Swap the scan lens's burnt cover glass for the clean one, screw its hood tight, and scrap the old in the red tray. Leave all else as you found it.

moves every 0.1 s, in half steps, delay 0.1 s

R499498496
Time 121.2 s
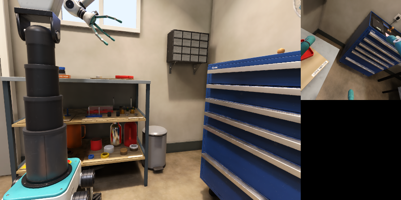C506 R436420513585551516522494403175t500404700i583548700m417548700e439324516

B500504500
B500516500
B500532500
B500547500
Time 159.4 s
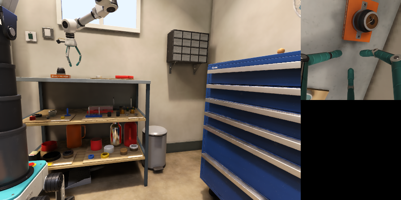C506 R341464566489594533503467594047t500470700i526515699m474515699e428369512

R598472489502534512500t500486500i512507500m488507500
R623466486503542514500t500484500i515508500m486508500
R641462484502550512500t500484500i515509500m485509500
R651460482502554512500t500484500i515509500m485509500
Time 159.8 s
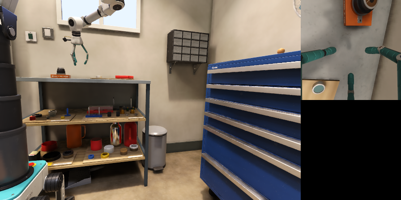C506 R357460564489593536523467591081t500452700i541523699m460523699e440368505

R656458483503556509500t500483500i515509500m485509500e604490406
R658460482505558507500t500483500i515509500m485509500
R658464482504558505500t500483500i515508500m485509500
R658466482504560505500t500486500i513507500m487507500
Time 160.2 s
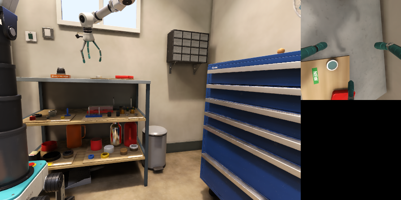C506 R384454562496591541552467579127t500430700i560535700m440535700e458367489

R660470483502560506500
R660472483503560507500
R661476485503558507500
R663480484503558509500
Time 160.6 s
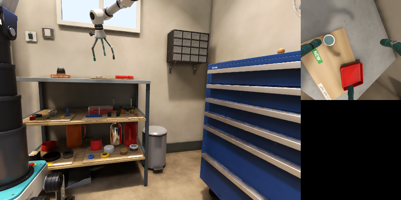C506 R411449559506591542577469556149t500419700i570540700m430540700e470368473

R663484484503558509500
R662488483503558509500
R663492484505558509500
R663496484505558509500
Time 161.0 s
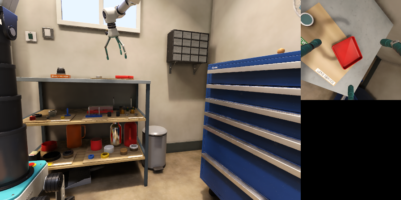C506 R438447557514590540592473527149t500419700i570540700m430540700e478372457

R663498484508560510500
R663496484508560510500
R663496484510558509500
R663496484508558510500
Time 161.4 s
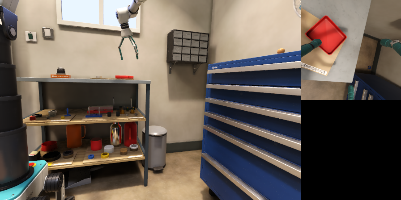C506 R466447554522590537598479494149t500419700i570540700m430540700e481374445

R663498484509556512500
R659496486510556511500
R644496487510550509500
R625496486509544507500
